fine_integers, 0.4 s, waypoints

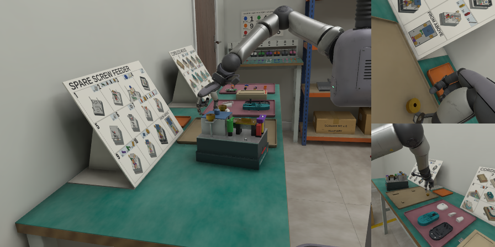R 540 -101 55, 1 1 -100, 94 35 1, 25, tips 13 14 104, 12 65 105, 5 37 62, -8 34 55. Base. Camera 299 1001 369, 27 -91 -30, -96 -27 -6
54044,-10126,5518,17903,25790,120,2485,1255,1350,10412,1232,6487,10513,536,3704,6197,-821,3373,5521,0,0,0

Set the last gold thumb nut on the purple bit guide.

54137,-10119,1999,17917,25799,-1,2486,1255,1346,10383,1226,6492,10509,535,3713,6151,-824,3373,5443,-5,-4,0
